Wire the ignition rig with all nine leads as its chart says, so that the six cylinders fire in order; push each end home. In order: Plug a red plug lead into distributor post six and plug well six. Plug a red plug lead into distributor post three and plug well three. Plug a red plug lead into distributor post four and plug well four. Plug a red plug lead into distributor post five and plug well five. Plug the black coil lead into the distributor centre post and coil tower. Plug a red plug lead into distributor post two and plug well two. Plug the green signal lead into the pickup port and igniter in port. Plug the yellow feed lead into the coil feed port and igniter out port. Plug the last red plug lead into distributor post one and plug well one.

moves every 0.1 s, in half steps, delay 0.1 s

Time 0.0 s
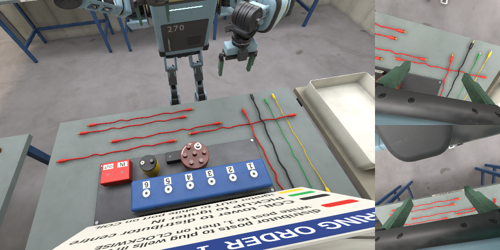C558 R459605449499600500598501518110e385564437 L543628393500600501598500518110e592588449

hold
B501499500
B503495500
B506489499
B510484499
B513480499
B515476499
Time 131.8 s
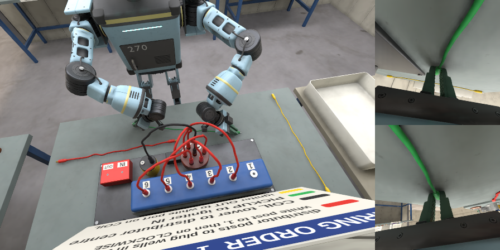C558 R422692372430571514481500402011e395612372 L552691357571570493510501600011e556609407

hold
R503472497497500488500 L496474495502500514500
R506442495496498476500 L489444496503500527500
R508432494493498470500 L486430498501496532500
R505444496495498469500 L484444503501492532500
R503454492494496468500 L484454498500488533500
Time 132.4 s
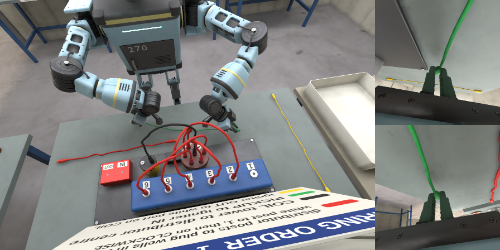C558 R424681371444582510482500402011e383600370 L550680356556582495508501600011e563601414

R502460490496496467500 L482462495500486535500
R503462492496498467500 L480464496500488535500
R502462490496498467500 L480464496500488533500
R501466488496496467500 L478464495500486533500
R499470487494498468500 L474468492499484531500
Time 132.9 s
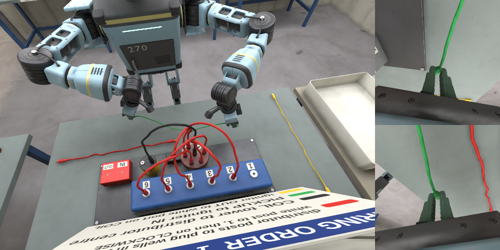C558 R424670369472596504485500401011e364594372 L545669355527596500495502600011e568599419

R496476482495498469500 L469476490496480530500
R495480478496498471500 L463482486493478529500
R491486475497498473500 L457488482492478526500e500498500
R489490474497498473500 L452490480491476524500
R488492473497498473500e443510524 L449492479490476526500
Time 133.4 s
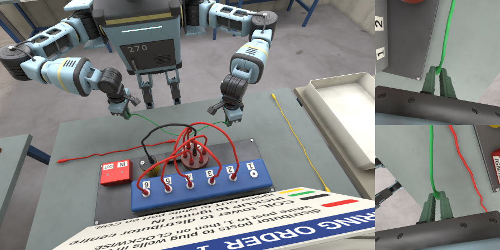C558 R423664363500600500487500401011e346595378 L535664351501600497475503597011e569599420

R490490472497500475500e447510524 L451492478490476526500
R490490472497500475500e452512524 L453492479489476525500
R490490472497498473500e452514526 L451490478491474524500
R489490470497498473500 L449488479491474524500
R489492470497500475500 L447490480488476523500
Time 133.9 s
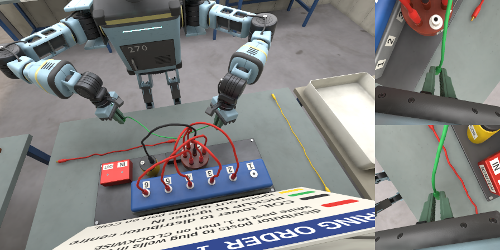C558 R420661356525597497488500401011e333599385 L521661345479597486452503588011e569601420

R490494467498500477500 L447494484487474521500
R493496464497500479500 L444496488488472516500
R493500459498500481500 L440498489486470513500
R491502456498500481500 L437500491484468509500
R491504451498500481500 L435502492484466509500e486494484
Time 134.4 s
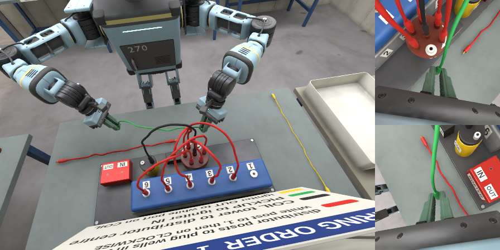C558 R417660346544590495489500401011e327604389 L505659342471590467430503571011e568603419

R492502449497500484500 L437502491484466509500
R493504446497500484500 L440504488484468509500
R494506443497498484500 L441508485486468508500
R494506439498500486500 L440510483486466508500
R494504439498500486500 L442510482484466509500
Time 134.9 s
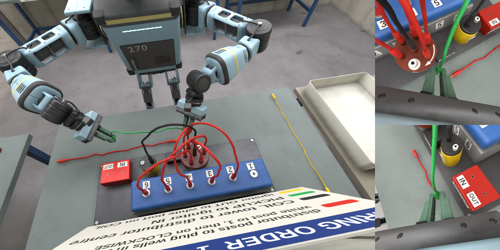C558 R415662331558581494489500401011e329610387 L488661338477582447411505546011e561605411

R493506440497500484500 L444512483484468509500
R493508440497500484500 L444512483484468509500
R493506440498500486500e529518482 L443512482484466509500e440530459
R492506444498500486500e531514482 L446512483486468508500e437526462
R495504465e521510488 L467508491492480506500
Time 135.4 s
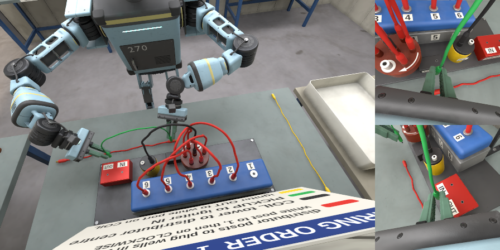C558 R413663314569572493490500401011e336615383 L472664334490572431401502516011e546613401

L490502498
hold
hold
hold
hold
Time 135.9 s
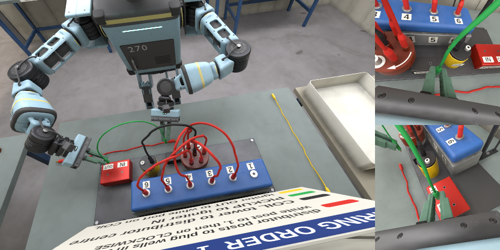C558 R413664312570571492490500401011e337616383 L470665333493570429401500510011e544614400

L500502500
R500500500 L502502499
hold
hold
hold
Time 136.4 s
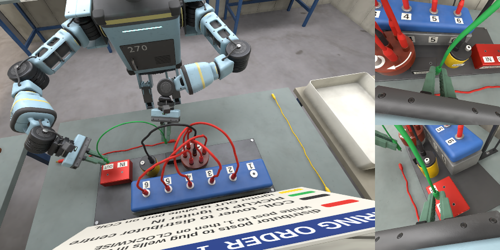C558 R413664311570571492490500401011e337616383 L470665333493570429401500510011e544614400

hold
hold
R518510486502500499500 L512510482
R535520471 L520518462502500499500
R545526473 L519524454
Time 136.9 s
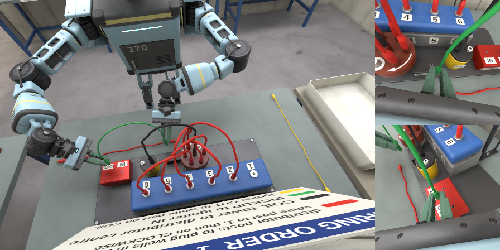C558 R416666308571571493490501401011e342617380 L472667329493571429401500510011e544615400

R543526483 L510524458
R529528491 L502526475
R514528496 L500526489
R504516498 L500518496
hold
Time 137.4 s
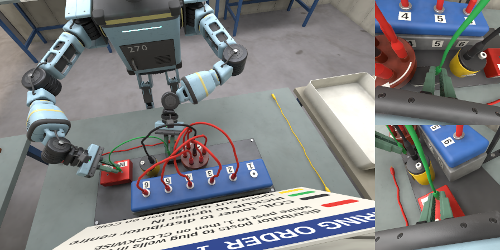C558 R423673306571571493490501401011e349621377 L473674323493571430401500510011e542619399

hold
R498502501
hold
hold
L500498500
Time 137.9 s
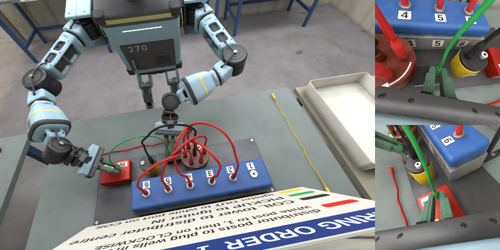C558 R423673306570571493490500401011e349621377 L473674323493571430401500510011e542619399

hold
hold
hold
R500504500 L501504502e500494500
R500510500 L501510502
R502514499 L498516501
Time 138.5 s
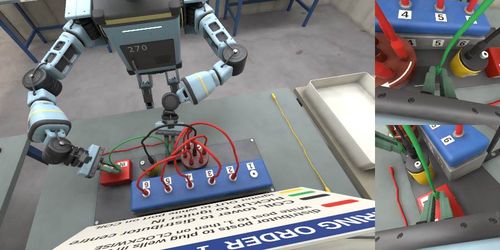C558 R423674306570571493490500401011e350621377 L473674323493571429401500510011e542618399

R502518499 L498520501502500499500
R502518499501500502500 L499520498503500501500
R500522500 L499524498504502500500
R500528500500500504500 L499530498
R500534500 L499534498504500500500
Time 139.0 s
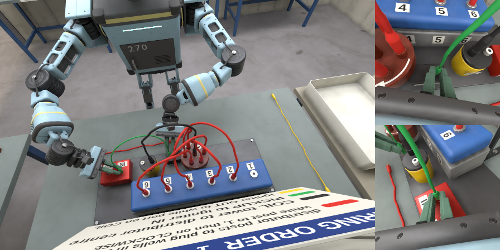C558 R423677306570571492489500401011e351623377 L473678323493571430401501511011e541621400

R500528500 L500530500
L500530500506500499500
hold
hold
hold
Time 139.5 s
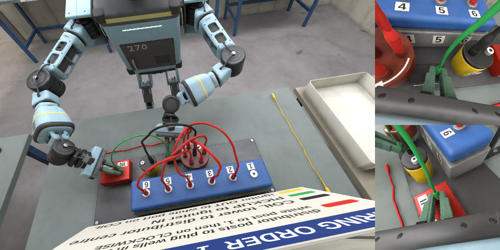C558 R423678306570571492489499401011e351624377 L473678323493570429401500510011e541621400

R500514500503498503500 L500516500504500500500
R500502500503498501500 L500502500502500499500
R500498500 L500498500
R498496501500500500500 L500496500
hold
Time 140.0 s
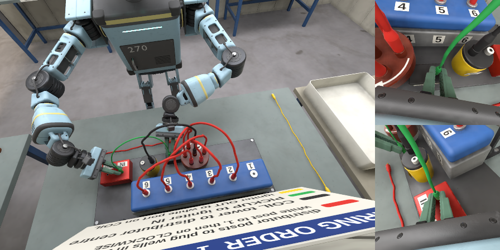C558 R423678306571571493490500401011e350624377 L473678323493571430401501511011e541621399

hold
R500496500500500500510 L501496502498500501510
R500496500500500500508 L501496502498500501508
hold
hold
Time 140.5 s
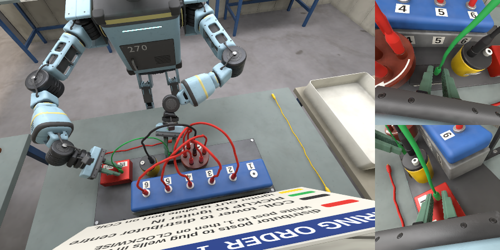C558 R423677306571571493490500401019e350623377 L473677323493571429401500511019e541621400

R495504502 L502502504502500499507
R470494507 L511492526e521488508
R442484513501500502500 L525480550503498501500e541480519
R431482522500500504500 L545474561504498500500
R431486531499498507500 L564472559509498500500
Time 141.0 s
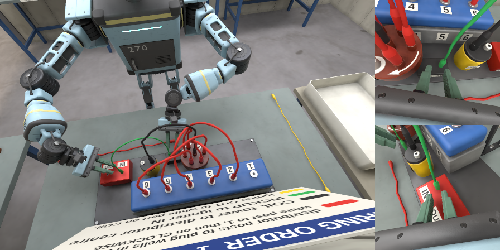C558 R413674309569572493490500401019e342621381 L479673332493572431400500510026e549617404

R430492536500498509500 L578474552511498500500
R431492537500498509500 L588474550511496500500e572468558
R432494539500498511500 L591474551512496501500e571466565
R433494541500498511500 L591476551512496501500e567470571
R437494541501496513500 L593480550513496501500e560476576
